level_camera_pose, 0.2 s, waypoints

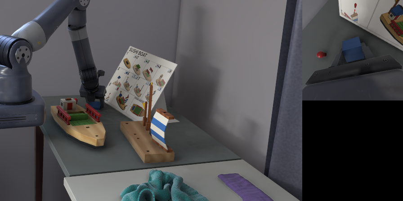R -207 671 2177, 11 79 60, 98 0 -18, 53. Base. Camera 689, 2 28 96, 100 -8 0
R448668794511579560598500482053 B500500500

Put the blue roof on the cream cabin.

R448668794511579560598499482043
